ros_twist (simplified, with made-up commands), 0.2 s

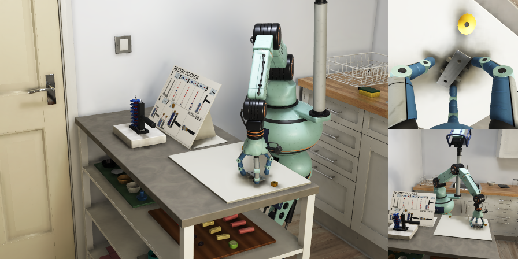R 396 424 886, -7 0 -100, 100 -1 -7, 79, tips 0 -48 147, 41 24 147, -41 24 146. Base. Camera 1498 1942 1717, -46 -82 -33, -88 48 1

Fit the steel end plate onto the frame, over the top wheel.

twist: {linear: {x: 0.000, y: 0.000, z: 0.000}, angular: {x: 0.00, y: 0.00, z: 0.00}}
gripper: {position: 0.077}
thumb: {thumb_x: 0.000, thumb_y: 0.013, thumb_z: 0.003}
index: {index_x: -0.013, index_y: -0.008, index_z: 0.002}
middle: {middle_x: 0.013, middle_y: -0.007, middle_z: 0.000}
cmd_vel: {linear: {x: 0.000, y: 0.000}, angular: {z: 0.00}}
